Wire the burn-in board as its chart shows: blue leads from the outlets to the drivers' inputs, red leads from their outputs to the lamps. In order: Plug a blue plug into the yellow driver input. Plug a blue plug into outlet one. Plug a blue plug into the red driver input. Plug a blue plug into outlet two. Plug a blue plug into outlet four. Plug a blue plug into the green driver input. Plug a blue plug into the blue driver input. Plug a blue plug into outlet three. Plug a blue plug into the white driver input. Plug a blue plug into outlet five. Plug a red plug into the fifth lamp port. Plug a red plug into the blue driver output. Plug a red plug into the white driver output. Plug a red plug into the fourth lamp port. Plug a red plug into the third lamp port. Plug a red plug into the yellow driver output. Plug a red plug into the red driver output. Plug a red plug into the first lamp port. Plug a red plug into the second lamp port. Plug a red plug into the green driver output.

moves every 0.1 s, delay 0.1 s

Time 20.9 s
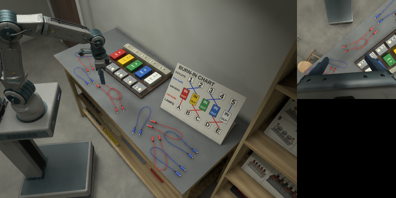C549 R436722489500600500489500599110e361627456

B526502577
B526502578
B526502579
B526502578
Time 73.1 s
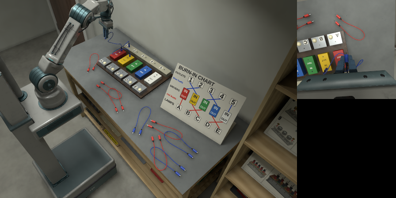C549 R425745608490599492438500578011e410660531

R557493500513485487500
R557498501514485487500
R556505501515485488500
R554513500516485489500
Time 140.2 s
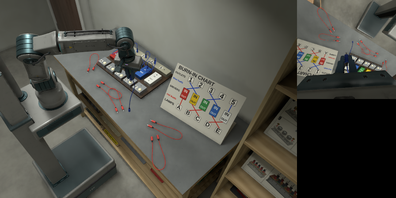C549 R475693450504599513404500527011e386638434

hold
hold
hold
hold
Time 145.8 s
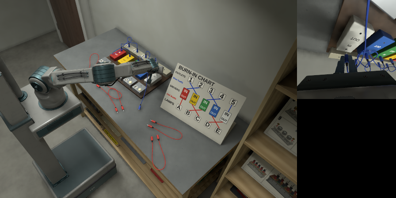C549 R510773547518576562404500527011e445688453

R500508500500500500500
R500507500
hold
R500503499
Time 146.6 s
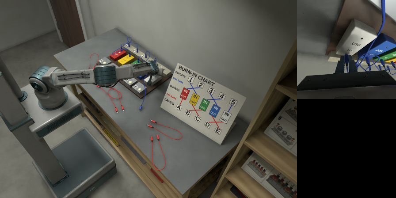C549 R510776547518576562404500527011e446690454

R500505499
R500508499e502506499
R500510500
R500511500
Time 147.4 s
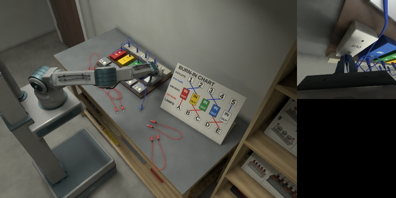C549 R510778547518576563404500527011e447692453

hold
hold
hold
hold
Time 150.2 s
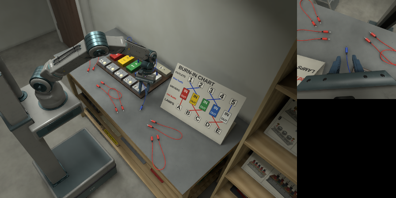C549 R486770491481586453407500538034e439667480

R497524494487501505500e515532517
R498511497494500502500
R499503499498500500500
hold
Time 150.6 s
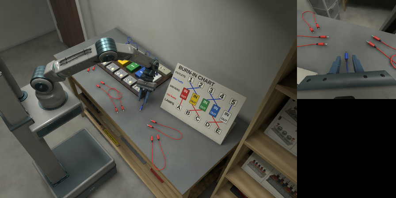C549 R485780487473573437408500539034e445680487

hold
R498508494500501500490
R496515489
R497520489501501500500
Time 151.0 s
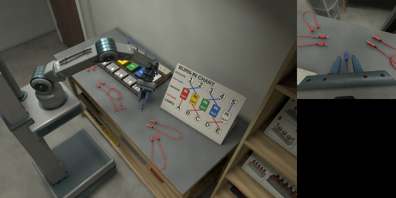C549 R485781487473573437408500540024e445681487

R498519493501501500500
R499516496
R500510499
R500505500
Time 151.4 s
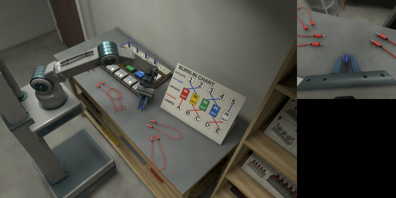C549 R484789483472573438409500541024e447685486

hold
hold
R499501501
R499500501
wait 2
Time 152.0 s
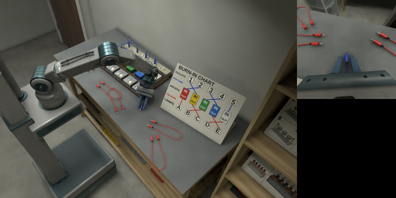C549 R484790483472573438409500541024e447685486

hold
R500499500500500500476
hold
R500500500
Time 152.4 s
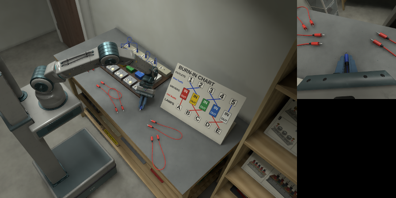C549 R483790483472573438409500541011e447685486

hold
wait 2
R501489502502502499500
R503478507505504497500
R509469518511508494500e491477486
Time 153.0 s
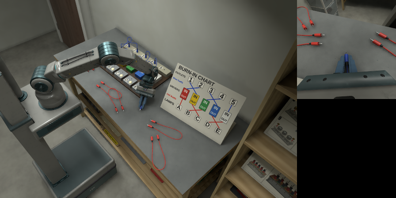C549 R484788484472574439409500542011e447684485

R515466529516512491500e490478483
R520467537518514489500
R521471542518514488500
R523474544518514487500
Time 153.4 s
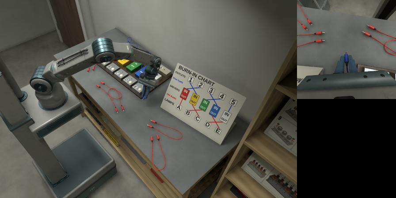C549 R489775495474588460417501556012e443674480

R524477545518514486500
R524479546517514485500
R524481547515515484500
R525484548514515483500e494491504
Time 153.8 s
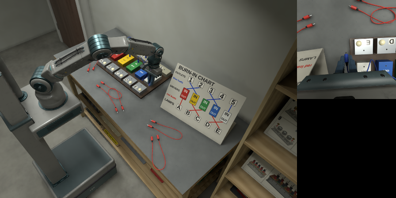C549 R499765514488598488430500572011e439669479

R525486548514514482500
R525489548513514482500
R525492549512514481500
R525498550511514480500
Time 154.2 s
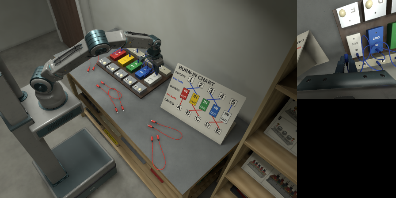C549 R510759534512599508447500585011e437665483

R525504548509514479500
R522516544508514479500
R518527537507513480500
R511529523505509485500
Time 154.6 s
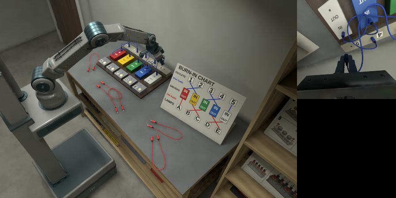C549 R520761554543589515467500594011e434665500

R504525511502505491500
R501516502500503496500
R500506500500501498500
hold
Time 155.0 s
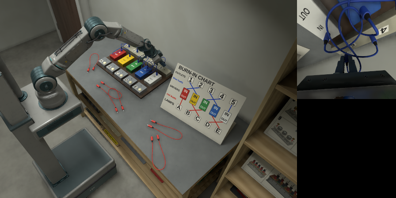C549 R523770561557581514476500597011e430669516

hold
R502506499
R503512497499500501500
R503513497
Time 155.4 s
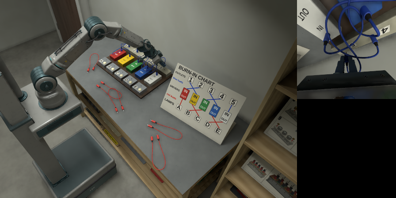C549 R524771561558581514476500597011e430670517

R501509499
R500508500
R500507500
R499506499
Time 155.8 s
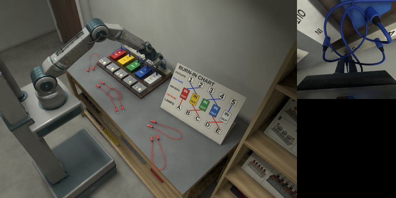C549 R524776560557581514476500597011e431673518

hold
hold
R499504499500500501500
hold
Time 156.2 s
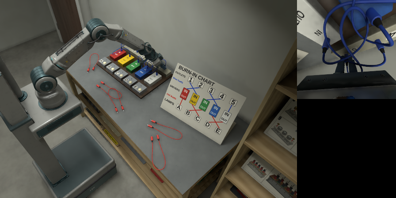C549 R524776560558581514476500597011e431673519

hold
R499507499
R500509500
R500512500
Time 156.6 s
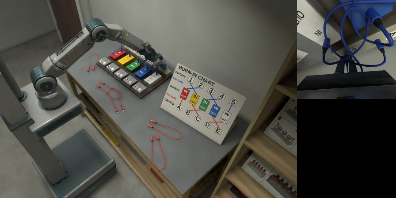C549 R524776560558580515476500597011e431673519

R500513500
hold
hold
R501506500
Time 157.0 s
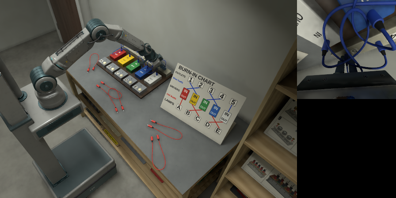C549 R524777560558580515476500597011e431674520

R500503500
R500502500
hold
hold
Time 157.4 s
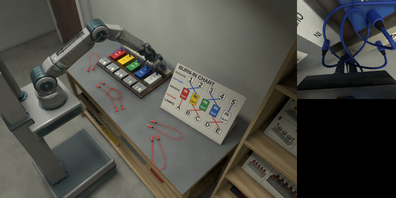C549 R524777560557581514476500597011e431674519

R500502500500500501514
R500502500500500501505
hold
R500499500
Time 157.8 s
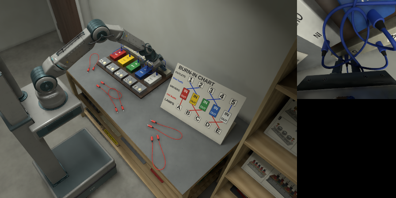C549 R524778560557581514476500597016e432674519

hold
hold
R500500500500500500484
hold
R500501500
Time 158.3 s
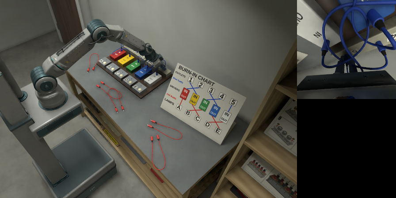C549 R524778560557581514476500597011e432674518

R500505500
R500510500
R500511500
R500510500
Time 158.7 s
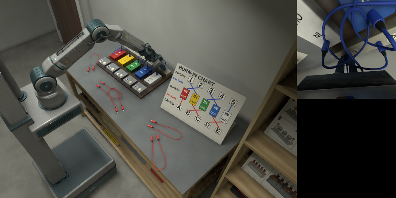C549 R524778560558580515476500597011e432674519

R500506500
R500501500
R500500500
hold
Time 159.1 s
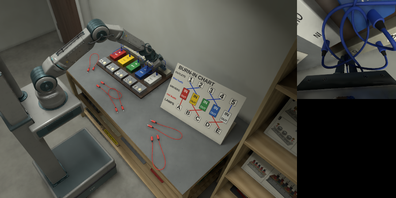C549 R524778560557581514476500597011e432674519

hold
R501494500e501497495
R502490501e501495493
R502489504e500497496
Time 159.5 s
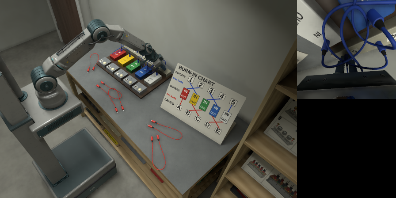C549 R524778560556582514476500597011e432674518

R501491506e498498502
R497494504e494495505
R493497499e493492504
R497501492e498495498
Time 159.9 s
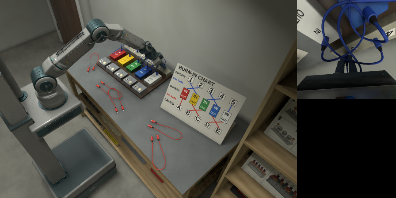C549 R524775561556581514476500597011e432673517

R505500491e505501493
R510501498e507506494
R508501505e505507498
R500500505e500502502
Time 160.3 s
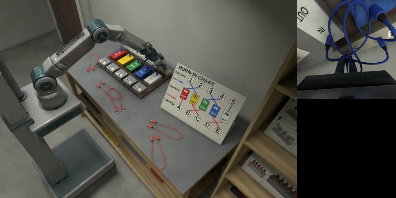C549 R526775559556581514476500597011e433673516

R495499501e496497504
R495503500e496498504
R498506501e500503504
R500506500e501503502
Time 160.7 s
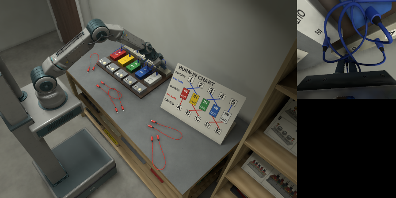C549 R525776560557581514476500597011e432673517

Re500501500
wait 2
R500498500
R500494500
R502493500
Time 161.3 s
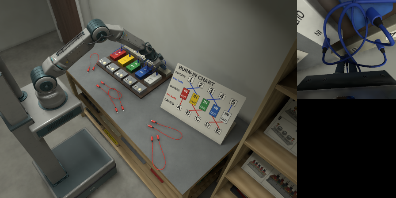C549 R524776560557581514476500597011e432673517

R503495500500500499500
R503501500
R501502500
R500502500
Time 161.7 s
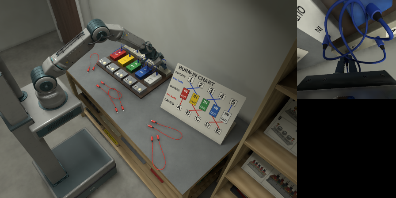C549 R525775560557581514476500597011e432673517

R500504500
R500505500
R500505500
R500506500
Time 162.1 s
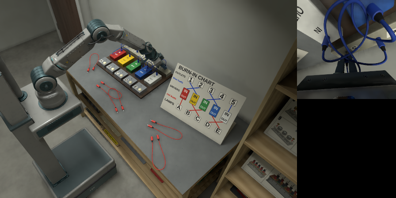C549 R525776560557581514476500597011e432674517

hold
hold
R500501500
R500497500
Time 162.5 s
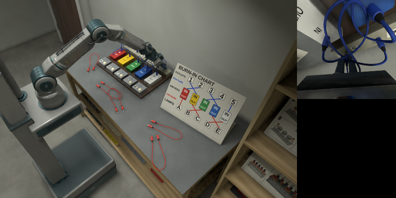C549 R525776560558580514476500597011e432674518

R498496500
R496497499
hold
R499502500
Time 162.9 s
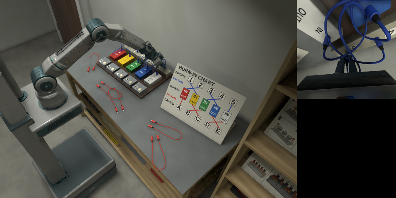C549 R524774560557581514476500597011e431672517

R500504500
R500505500
R500505500
R499505500
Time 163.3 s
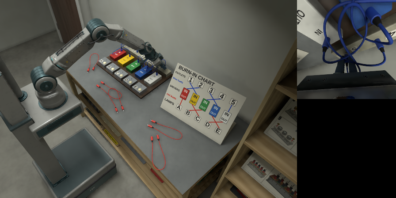C549 R524776560557581514476500597011e431673518

hold
hold
hold
R500506500
R500508500
